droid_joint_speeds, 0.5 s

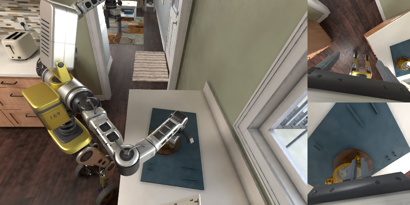R joints 91 103 -92 103 -90 89 82, 292 -535 99, 0 0 -100, -99 -14 0, 13. L joints 141 6 -131 35 -36 115 -158, 487 154 465, 0 0 -100, 0 -100 0, 110. Torso joints 460. Base. Camera -151 -737 846, 56 45 -69, 67 -74 6

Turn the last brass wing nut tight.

[-0.04, 0.00, 0.03, 0.01, 0.01, -0.02, 2.05, 0.94, 0.00, 0.01, 0.00, 0.02, 0.00, -0.01, 0.01, 0.00, 0.002, 0.000, 0.000, 0.000]
